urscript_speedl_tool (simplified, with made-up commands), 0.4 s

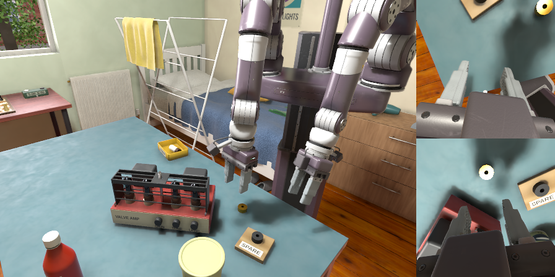R 86 452 606, -4 100 -1, 62 2 -78, 50. L 265 466 572, -28 93 -23, -23 17 96, 50. Base. Camera 573, 0 45 89, 100 -1 0

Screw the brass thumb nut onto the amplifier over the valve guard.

right: speedl(in_tool([0.068, 0.027, 0.139, -0.06, 0.07, -0.84]), a=5)
right: rq_move(119)
left: speedl(in_tool([0.000, -0.001, 0.000, 0.00, 0.00, 0.00]), a=5)
left: rq_move(118)
set_base([0.000, 0.000, 0.000])
